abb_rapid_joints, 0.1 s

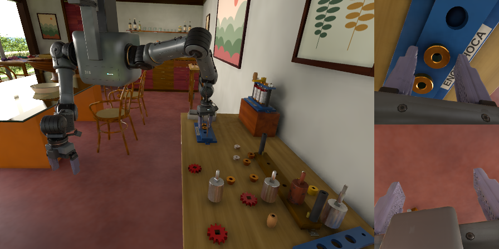R joints 21 -10 -40 84 21 -107 20, 461 42 783, 0 0 -100, 0 -100 0, 94. L joints 119 55 97 125 56 -4 -57, -35 570 846, 2 1 -100, 50 -86 0, 49. Torso joints 376. Base. Camera 1012 680 1303, -90 -19 -40, -22 98 4
T_ROB_R: MoveAbsJ [21.0,-9.8,-39.6,84.2,20.7,-107.4,20.5], vmax, fine, tool0;
T_ROB_R: g_MoveTo 94.0;
T_ROB_L: MoveAbsJ [119.4,55.1,97.4,124.6,55.6,-3.8,-57.4], vmax, fine, tool0;
T_ROB_L: g_MoveTo 49.2;
Set_torso [376.5];
Set_base [0.0,0.0,0.0];

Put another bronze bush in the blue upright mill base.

T_ROB_R: MoveAbsJ [21.0,-9.8,-39.6,84.1,20.6,-107.4,20.4], vmax, fine, tool0;
T_ROB_L: MoveAbsJ [119.7,50.5,91.9,126.3,59.9,0.1,-56.6], vmax, fine, tool0;
T_ROB_L: g_MoveTo 53.7;
